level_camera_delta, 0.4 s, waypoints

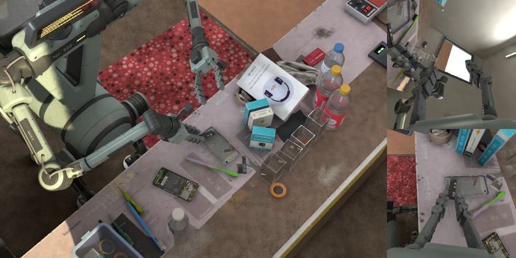R 47 1620 916, 54 79 28, 44 1 -90, 18. L 87 1482 994, 15 -12 -98, 66 -72 19, 71. Camera 1666, 2 86 50, 100 -2 0

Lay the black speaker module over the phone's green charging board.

R438435429539502473498 L406535428497498515500
